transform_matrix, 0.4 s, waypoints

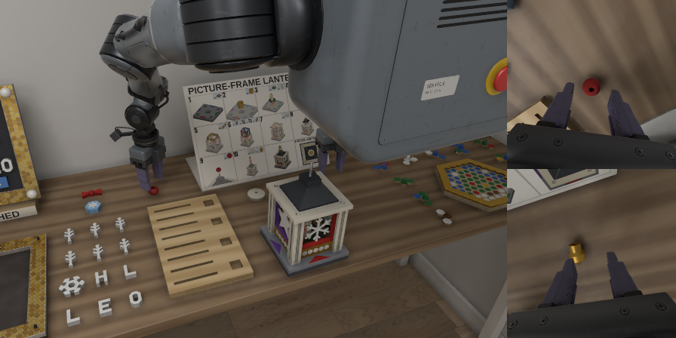R 435 -206 67, 0 0 -100, -11 -99 0, 44. L 591 277 47, 0 0 -100, 67 -74 0, 50. Base. Camera -429 420 749, 76 -34 -55, -40 -92 2
right matrix: 0.993 -0.114 0.000 0.435 -0.114 -0.993 0.000 -0.206 0.000 0.000 -1.000 0.067; gripper: 0.044
left matrix: 0.745 0.667 0.001 0.591 0.667 -0.745 -0.004 0.277 -0.002 0.004 -1.000 0.047; gripper: 0.050
base: 0.000 0.000 0.000

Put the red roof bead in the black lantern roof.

left matrix: 0.745 0.667 -0.001 0.591 0.667 -0.745 0.007 0.277 0.004 -0.005 -1.000 0.015
